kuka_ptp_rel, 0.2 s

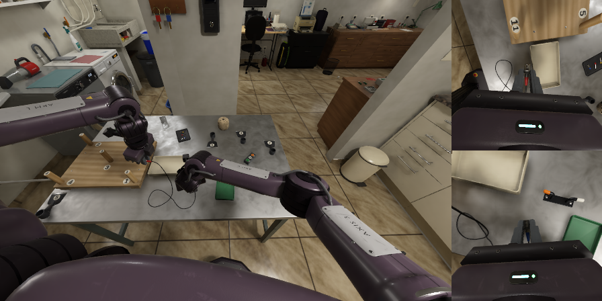R joints 63 -14 -90 68 -59 -46 -57, 438 239 69, 40 25 -88, 53 -85 0, 12. L joints 120 70 -126 110 -84 -8 38, 435 417 193, 8 25 -97, 100 -1 8, 12. Torso joints 795. Base. Head 12 49. Camera 132 20 684, 64 13 -75, 20 -98 0

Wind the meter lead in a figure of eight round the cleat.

R: PTP_REL {A1 0.44, A2 1.34, A3 1.56, A4 3.44, A5 -3.28, A6 -0.84, A7 2.01}
R: GRIP(0.0)
L: PTP_REL {A1 13.59, A2 -2.28, A3 -7.40, A4 3.17, A5 -0.17, A6 5.48, A7 -2.48}
L: GRIP(0.4)
